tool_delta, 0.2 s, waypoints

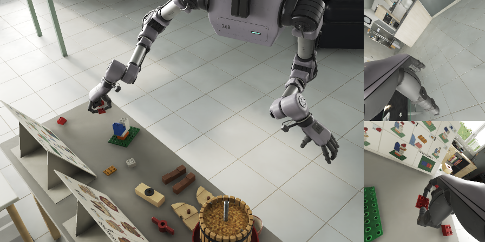R -431 1136 1423, 2 100 1, -96 2 -26, 15, tips 15 26 108, 23 67 109, 5 45 64, -12 42 58, -28 39 52. L 461 1101 1074, 15 98 12, -73 3 69, 96, tips 15 12 123, 26 -105 124, 5 -106 125, -16 -106 122, -40 -102 103. Base. Camera 1212, -3 65 76, 100 5 0

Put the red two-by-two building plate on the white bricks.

R517485493500500519485t500504499i500497499m500499500r500499501l500499501 L500500500
